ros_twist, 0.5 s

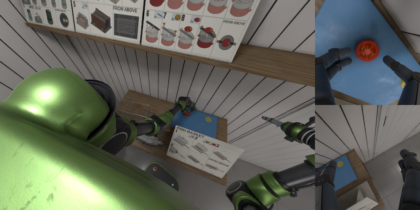R 626 -321 1332, 66 -11 -74, -17 -99 0, 126, tips 0 -75 146, 12 74 147, -12 74 147. L 691 127 945, 7 -5 -100, 81 -58 8, 62, tips 0 40 138, 12 -39 140, -12 -39 140. Base. Camera 92 43 1822, 46 35 -82, 60 -80 0

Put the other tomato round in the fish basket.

right_twist: {linear: {x: 0.001, y: 0.000, z: 0.000}, angular: {x: 0.00, y: 0.00, z: 0.00}}
right_gripper: {position: 0.126}
right_thumb: {thumb_x: 0.000, thumb_y: 0.000, thumb_z: 0.000}
right_index: {index_x: 0.000, index_y: 0.000, index_z: 0.000}
right_middle: {middle_x: 0.000, middle_y: 0.000, middle_z: 0.000}
left_twist: {linear: {x: 0.003, y: 0.002, z: -0.048}, angular: {x: 0.00, y: 0.00, z: 0.02}}
left_gripper: {position: 0.037}
left_thumb: {thumb_x: 0.000, thumb_y: -0.024, thumb_z: -0.018}
left_index: {index_x: 0.000, index_y: 0.026, index_z: -0.018}
left_middle: {middle_x: 0.000, middle_y: 0.026, middle_z: -0.019}
cmd_vel: {linear: {x: 0.000, y: 0.000}, angular: {z: 0.000}}
